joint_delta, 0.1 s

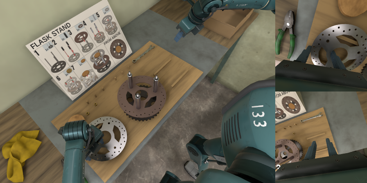R joints 72 64 -68 121 -113 88 60, 460 -272 212, 37 -3 -93, -10 -99 -1, 32. L joints 44 52 -58 99 -117 88 48, 438 286 34, -1 0 -100, 14 -99 0, 65. Torso joints 427. Base. Camera 186 280 724, 38 -37 -85, -74 -67 -3

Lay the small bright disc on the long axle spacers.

R500501500501500500500500 L504503503507505507503490 B500500500
